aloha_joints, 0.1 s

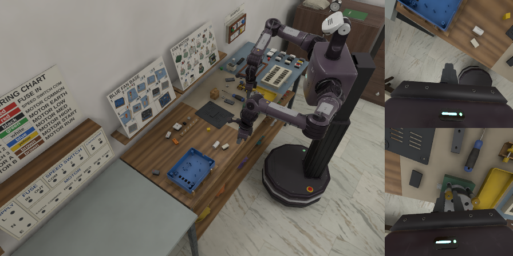R joints 101 31 -108 105 -75 5 173, 454 -108 143, 0 1 -100, -18 -98 -1, 19. L joints 122 65 -120 101 -80 3 119, 512 375 237, 20 6 -98, -7 -99 -8, 0. Torso joints 754. Base. Camera 562 1321 1440, 14 -64 -76, -99 -14 -6
[2.134, 1.128, -2.089, 1.761, -1.394, 0.060, 2.084, 0.00, 1.756, 0.542, -1.892, 1.824, -1.306, 0.092, 3.020, 0.17, 0.754, 0.000, 0.000, 0.000]

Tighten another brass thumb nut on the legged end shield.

[2.134, 1.128, -2.089, 1.761, -1.394, 0.060, 2.084, 0.00, 1.757, 0.540, -1.891, 1.823, -1.307, 0.094, 3.021, 0.31, 0.754, 0.000, 0.000, 0.001]
